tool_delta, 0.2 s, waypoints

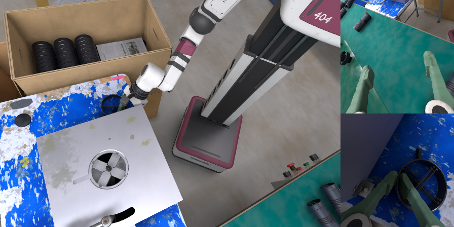R -75 731 330, -48 80 -37, -61 0 79, 2. L 590 562 -120, -78 62 -2, 16 22 96, 100. Camera 749, 14 89 43, 99 -15 0

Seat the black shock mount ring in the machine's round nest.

R502500497500501499498 L500500500
